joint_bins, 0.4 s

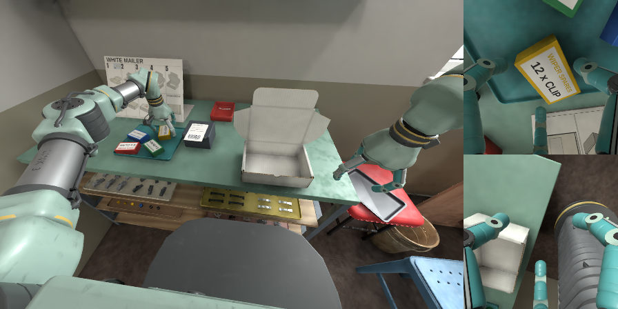R joints 112 65 -95 128 -117 113 41, 397 -299 148, 14 0 -99, -96 26 -13, 89, tips 0 -52 147, 45 26 146, -45 26 147. L joints 92 34 -98 43 -116 96 91, 670 388 32, 11 3 -99, -35 94 -1, 92, tips 0 54 147, 47 -27 147, -47 -27 147. Torso joints 254. Base. Head 7 46. Camera 106 9 490, 69 8 -72, 12 -99 0

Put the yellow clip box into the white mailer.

128 128 128 128 128 128 128 160 128 128 128 128 128 128 128 128 128 128 128 128 128 128 128 128 135 128 118 128 120 133 128 136 133 128 128 128 128 128 128 128
